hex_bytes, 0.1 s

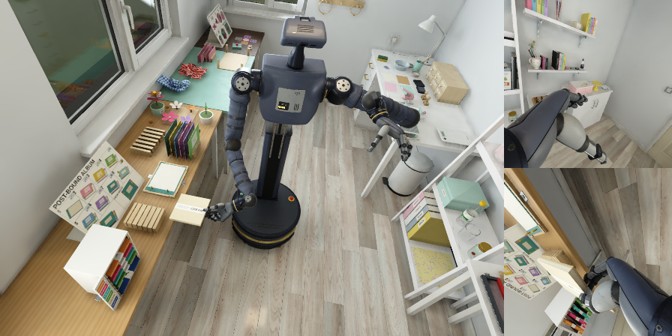R -139 1153 760, -91 -26 -31, -28 96 2, 10, tips 15 33 124, 23 59 125, 6 57 125, -10 43 56, -22 42 51. L 540 665 720, -28 57 -77, -86 20 46, 96, tips 15 12 123, 21 -106 124, 4 -106 125, -13 -107 122, -28 -104 102. Base. Camera 1263, 6 74 68, 100 -8 0

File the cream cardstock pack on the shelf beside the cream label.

800800800800800800FFF80080080080080080080080080080080080080080080080080080080080080000080080080080080080080080080080080080080080080091B8007FB
